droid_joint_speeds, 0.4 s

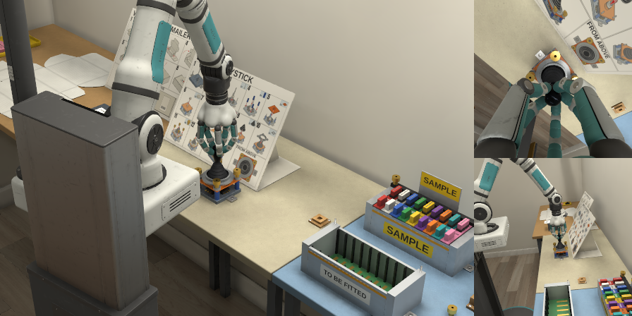R joints -12 24 123 0 32 116, 482 90 945, 0 0 -100, -25 -97 0, 21, tips 0 -19 146, 17 -9 146, 15 11 146, -6 18 146, -19 -1 146. Torso joints 746. Base. Camera -980 -1042 2034, 69 50 -52, 59 -81 0

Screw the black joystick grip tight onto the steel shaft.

[0.00, -0.01, 0.01, 0.00, 0.00, 0.00, 0.87, -0.003, -0.039, 0.020, 0.032, -0.043, 0.025, 0.055, 0.023, 0.031, -0.003, 0.060, 0.030, -0.053, 0.022, 0.026, 0.000, 0.000, 0.000, 0.000]
